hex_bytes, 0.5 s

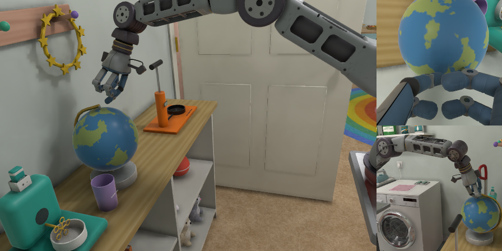R -272 296 857, -40 90 -19, -23 -29 -93, 0, tips 1 0 147, 18 11 108, -18 11 108, -18 -11 108. Camera 562, -3 43 90, 100 7 0

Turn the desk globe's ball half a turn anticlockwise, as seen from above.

9FB83F4C3800800800FFF800800800800800800800800800800800800
